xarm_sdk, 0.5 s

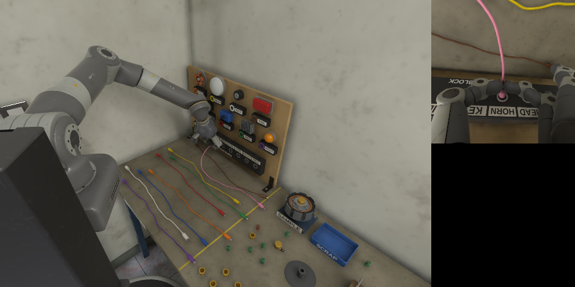R 627 -379 89, 24 -22 -94, 74 67 3, 0, tips 0 -13 158, 30 95 176, 0 10 160, -30 94 176. Base. Camera -367 -329 798, 82 -6 -58, -7 -100 0
arm.set_servo_cartesian([627.2, -379.3, 88.8, 178.0, 19.1, 131.7])
arm.set_gripper_position(1)
arm.move_thumb(0.0, -13.1, 157.8)
arm.move_index(30.3, 95.0, 176.4)
arm.move_middle(0.0, 10.4, 160.1)
arm.move_ring(-30.3, 94.2, 176.3)
base.move(0.0, 0.0, 0.0)

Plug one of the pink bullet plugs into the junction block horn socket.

arm.set_servo_cartesian([642.1, -392.2, 96.0, 177.9, 19.8, 131.5])
arm.set_gripper_position(0)
arm.move_thumb(0.0, -5.8, 153.8)
arm.move_middle(0.0, -0.4, 154.0)
arm.move_ring(-30.3, 94.3, 176.2)
